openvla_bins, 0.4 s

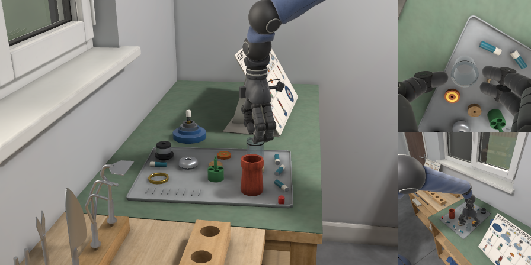R 166 9 1509, 3 93 37, 26 35 -90, 54, tips 0 -39 163, 15 38 164, -15 38 165. Base. Camera 647, -3 -93 -37

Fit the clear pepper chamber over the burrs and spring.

129 143 134 128 128 128 91 128 128 128 128 128 128 128 128 128 128 128 128
